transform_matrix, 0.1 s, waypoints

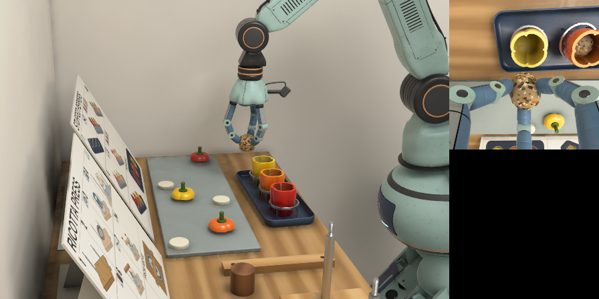R 413 23 127, 1 0 -100, 34 94 0, 31, tips 0 -23 146, 21 12 146, -21 12 146. Camera 482 1495 616, -1 -94 -33, -100 0 2
matrix: -0.939 0.345 0.012 0.413 0.345 0.939 -0.001 0.023 -0.012 0.003 -1.000 0.127; gripper: 0.031; thumb: 0.000 -0.023 0.146; index: 0.021 0.012 0.146; middle: -0.021 0.012 0.146

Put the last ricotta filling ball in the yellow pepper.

matrix: -0.938 0.347 0.003 0.385 0.347 0.938 0.007 0.026 -0.001 0.008 -1.000 0.135; gripper: 0.017; thumb: 0.000 -0.016 0.143; index: 0.011 0.007 0.142; middle: -0.011 0.007 0.142
